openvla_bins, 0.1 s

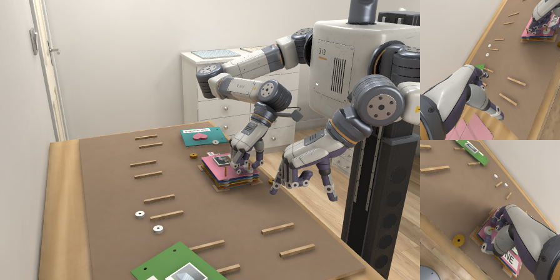R 104 88 1028, 2 92 39, -82 23 -52, 16, tips 17 25 107, 17 69 107, 6 43 74, -10 40 66, -22 39 59. L 177 100 717, 2 92 39, 97 8 -23, 68, tips 15 11 123, 15 -102 125, 6 -43 75, -10 -40 66, -21 -39 60. Base. Camera 518, -2 -92 -39

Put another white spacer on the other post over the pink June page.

126 117 127 128 128 128 50 128 128 128 128 128 128 128 128 128 128 128 128 128 128 128 116 130 131 128 126 127 133 128 127 128 128 129 128 128 128 128 128 128 128 128 128 128 128 128 128
